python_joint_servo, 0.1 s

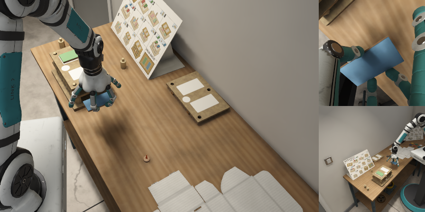R joints -64 28 120 -1 32 134, 257 403 140, 1 -1 -100, 36 -93 1, 51, tips 0 -34 146, 94 -30 144, 19 27 146, -19 27 146, -91 -30 144. Torso joints 802. Base. Camera 306 -334 984, 15 62 -77, 98 -19 4
arm.servo_j([-1.119, 0.482, 2.097, -0.014, 0.564, 2.337])
arm.gripper.move(0.051)
arm.move_thumb(0.000, -0.034, 0.146)
arm.move_index(0.094, -0.030, 0.144)
arm.move_middle(0.019, 0.027, 0.146)
arm.move_ring(-0.019, 0.027, 0.146)
arm.move_little(-0.091, -0.030, 0.144)
torso.move(0.802)
base.move(0.000, 0.000, 0.000)

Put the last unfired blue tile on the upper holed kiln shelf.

arm.servo_j([-1.198, 0.545, 1.941, -0.004, 0.654, 2.407])
arm.gripper.move(0.037)
arm.move_thumb(0.000, -0.025, 0.142)
arm.move_index(0.094, -0.030, 0.143)
arm.move_middle(0.017, 0.019, 0.143)
arm.move_ring(-0.017, 0.020, 0.143)
arm.move_little(-0.089, -0.029, 0.145)
